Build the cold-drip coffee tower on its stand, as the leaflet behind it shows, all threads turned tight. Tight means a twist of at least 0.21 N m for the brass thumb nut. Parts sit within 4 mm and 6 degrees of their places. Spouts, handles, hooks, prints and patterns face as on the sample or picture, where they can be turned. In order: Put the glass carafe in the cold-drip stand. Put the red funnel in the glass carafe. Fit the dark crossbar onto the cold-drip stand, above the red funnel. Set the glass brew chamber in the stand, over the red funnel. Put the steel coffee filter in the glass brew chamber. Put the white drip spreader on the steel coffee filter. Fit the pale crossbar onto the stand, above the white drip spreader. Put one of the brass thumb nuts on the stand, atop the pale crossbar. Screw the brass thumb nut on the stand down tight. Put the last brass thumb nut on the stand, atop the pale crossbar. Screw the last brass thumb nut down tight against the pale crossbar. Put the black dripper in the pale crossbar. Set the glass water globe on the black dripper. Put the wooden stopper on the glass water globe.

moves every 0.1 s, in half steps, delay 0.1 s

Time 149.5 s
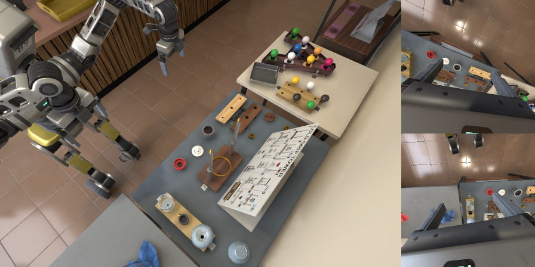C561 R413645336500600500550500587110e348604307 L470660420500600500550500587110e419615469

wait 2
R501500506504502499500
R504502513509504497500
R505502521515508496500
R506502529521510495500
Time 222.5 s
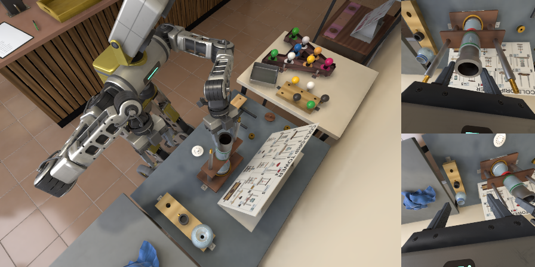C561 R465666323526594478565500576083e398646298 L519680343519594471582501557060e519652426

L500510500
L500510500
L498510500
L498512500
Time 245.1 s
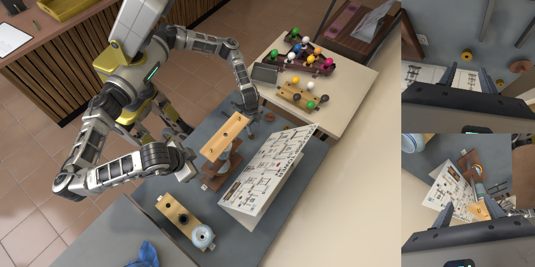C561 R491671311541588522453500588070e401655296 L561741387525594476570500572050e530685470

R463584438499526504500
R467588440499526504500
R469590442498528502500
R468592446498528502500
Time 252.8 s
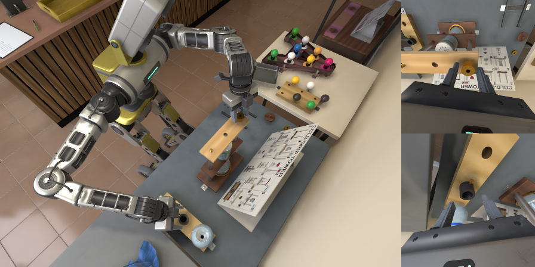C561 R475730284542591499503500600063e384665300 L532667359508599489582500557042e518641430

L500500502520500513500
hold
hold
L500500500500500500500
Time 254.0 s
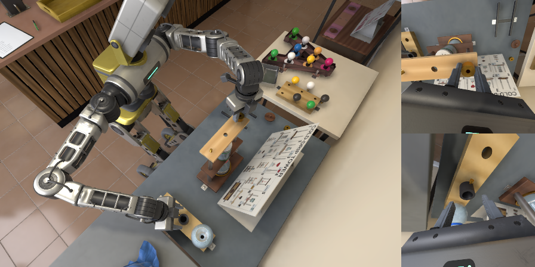C561 R475730284542591499503500600063e383665300 L531667360500600500588500548030e513639424

L500502500500604500490e501496504
L500502500500608500500
L500502500500610500500e499488504
L500502500500610500500
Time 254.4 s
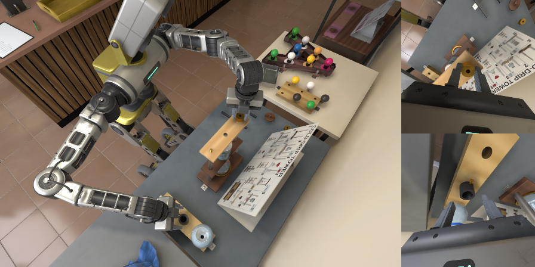C561 R475730284542591499503500600063e383665300 L532667360500600500597500475030e513639424

L500502500500610500500
L500502500500608500500
L500502500500608500500
L500502500500610500500
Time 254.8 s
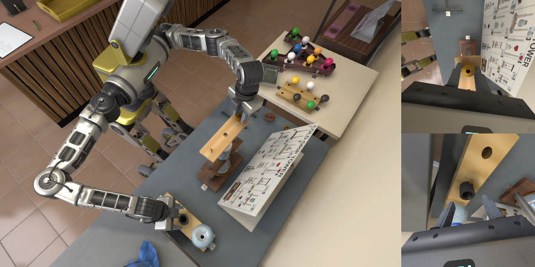C561 R475730284542591499503500600063e383665300 L532667360500600500541500409030e513639424

L500502500500610500500e500494500
L500502500500608500500
L500502500500608500500
L500502500500610500500
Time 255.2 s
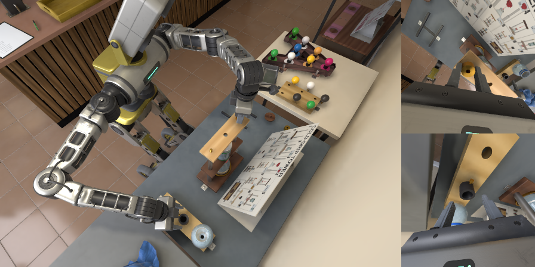C561 R475730284542591499503500600063e383665300 L532667360500600500464500407030e513638424

L500502500500610500500
L500502500500602500500
L500502500500564500500
L500500500500524500500
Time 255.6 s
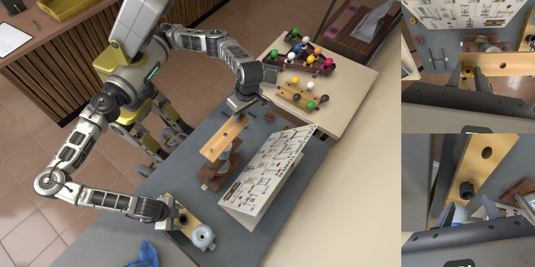C561 R475730284542591499503500600063e383665300 L532667359500600500415500448030e513639424

hold
hold
L500500500500462500512
L500500500500424500500e500494502
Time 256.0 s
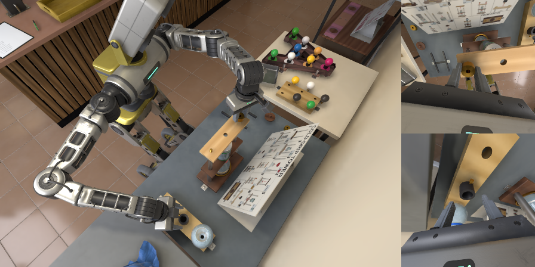C561 R475730284542591499503500600063e383665300 L532667360500600500418500443039e513639424

L500500500500400500500
L500500500500392500500
L500502500500388500500
L500500500500386500500
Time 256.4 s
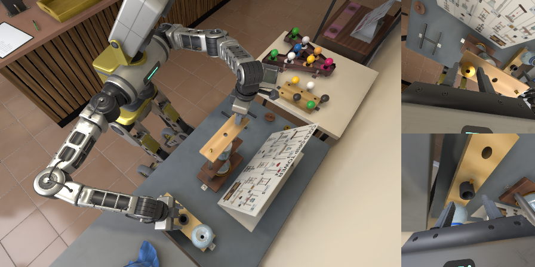C561 R475730284542591499503500600063e383665300 L532667359500600500480500402042e513639424

L500500500500386500500e498494502
L500500500500390500500
L500500500500416500500
L500500500500446500500
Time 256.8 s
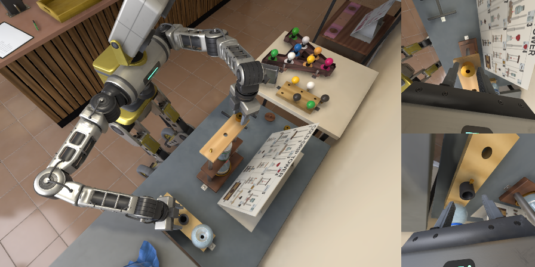C561 R475730284542591499503500600063e383665300 L532667359500600500548500412042e513638424

L500500500500460500500
L500500500500462500500
L500500500500462500500
L500500500500458500500
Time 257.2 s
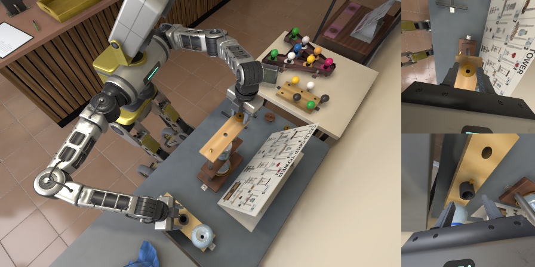C561 R475730284542591499503500600063e383665300 L532667359500600500572500431042e513638424

L500500500500432500500
L500500500500404502500e500494502
L500500500500390502500
L500498502500386500500
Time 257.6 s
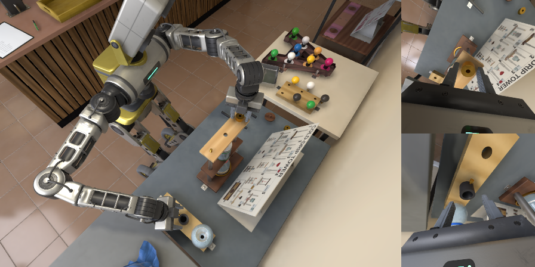C561 R475730284542591499503500600063e383665300 L532667359500600500598500480042e513638424

L500500500500386500500
L500500500500386500500
L500500500500386500500e498494502
L500500500500386500500
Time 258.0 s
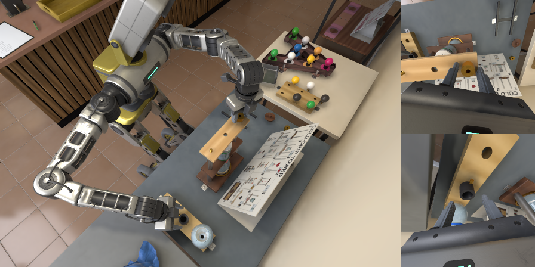C561 R475730284542591499503500600063e383664300 L532667359500600500581500559042e513638424

L500500500500386500500
L500500500500386500500
L500500500500386500500e500494502
L500500500500386500500
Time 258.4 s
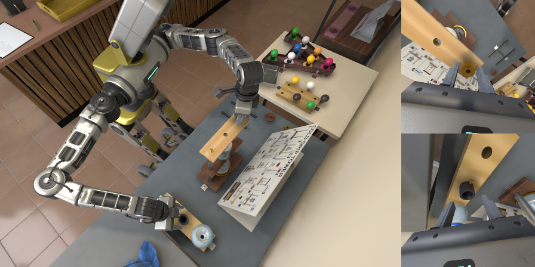C561 R475730284542591499503500600063e383665300 L532667359500600500500500600042e512637424

L500500500500386500500
L500502500500386500500
L500500500500386500500
L500500500500386500500e497494506
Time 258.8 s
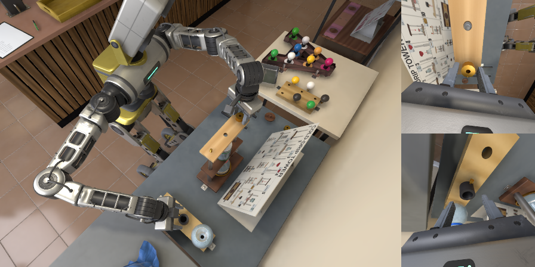C561 R475730284542591499503500600063e383664300 L532667360500600500426500567042e512637424

L500500500500386500500
L500500500500396500482
L500500500500438500500
L500500500500492500500
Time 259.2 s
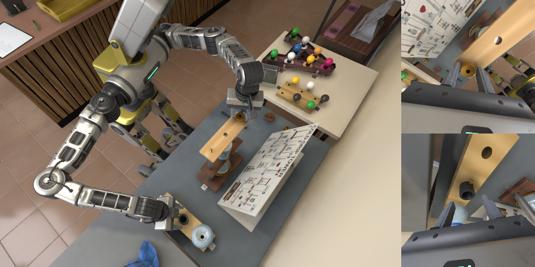C561 R475730284542591499503500600063e383665300 L532667359500600500400500507030e512636425

L500500500500550500500
L500500500500590500500
L500500500500608500492
L500500500500610500500e499498504
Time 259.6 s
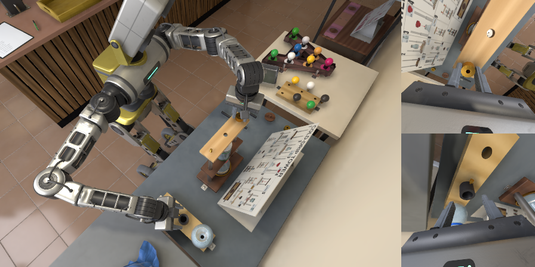C561 R475730284542591499503500600063e383665300 L531667359500600500417500556030e512637424

L500500500500612500500
L500500500500606500500
L500500500500582500500
L500500500500554500500
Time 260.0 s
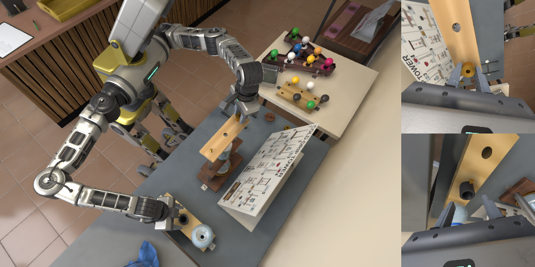C561 R475730284542591499503500600063e383665300 L531667360500600500470500595030e512637424

L500500500500540500500
L500500500500536500500
L500500500500536500500
L500500500500542500500
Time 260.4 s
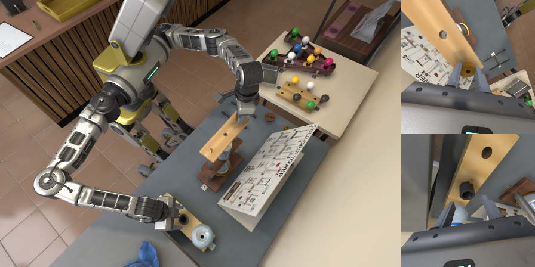C561 R475730284542591499503500600063e383665300 L531667360500600500500500600030e513637424

L500500500500568500500e500496502
L500500500500594502500
L500500500500608500500
L500500500500610500500
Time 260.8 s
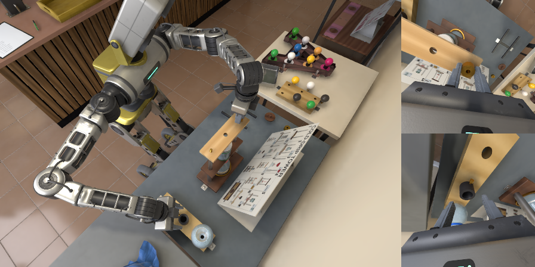C561 R475730284542591499503500600063e383665300 L531667360500600500552500585030e513637425

L500500500500610500500
L500500500500606500500e500498500
L500500500500582500500
L500500500500554500500
